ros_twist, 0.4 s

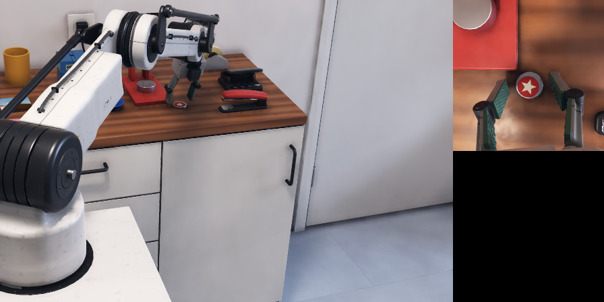R 880 -515 27, 33 6 -94, 18 -98 0, 59. Camera -1024 98 942, 82 -33 -48, -34 -94 7

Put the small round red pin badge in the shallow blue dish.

twist: {linear: {x: 0.000, y: 0.000, z: -0.018}, angular: {x: -0.01, y: -0.02, z: -0.02}}
gripper: {position: 0.054}
